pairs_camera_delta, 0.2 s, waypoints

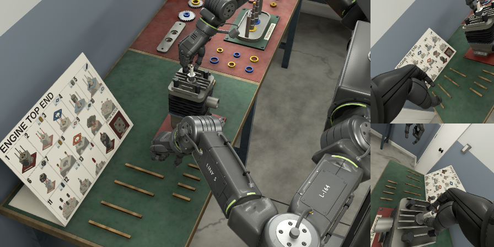R 19 -160 1367, -3 68 73, -82 40 -41, 8, tips 12 25 104, 13 54 105, 6 36 62, -8 34 55, -18 33 50. L -38 87 1129, 0 68 73, 79 45 -42, 14, tips 13 -20 105, 13 -58 106, 5 -36 62, -8 -34 56, -18 -33 50. Base. Camera 1954, 1 -68 -73

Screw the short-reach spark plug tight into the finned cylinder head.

R: position x=-2 y=-1 z=+0 rotation rx=+0.1 ry=-21.6 rz=-21.6 thumb thumb_x=+0 thumb_y=+0 thumb_z=+0 index index_x=+0 index_y=-1 index_z=+0 middle middle_x=+0 middle_y=+0 middle_z=+0 ring ring_x=+0 ring_y=+0 ring_z=+0 little little_x=+0 little_y=+0 little_z=+0 | L: position x=+0 y=+0 z=+0 rotation rx=-0.1 ry=+0.0 rz=+0.0 grip=-1 thumb thumb_x=+0 thumb_y=+0 thumb_z=+0 index index_x=+0 index_y=+0 index_z=+0 middle middle_x=+0 middle_y=+1 middle_z=+0 ring ring_x=+0 ring_y=+0 ring_z=-1 little little_x=+0 little_y=+0 little_z=+0 | base forward=+0 left=+0 turn_left=+0.0
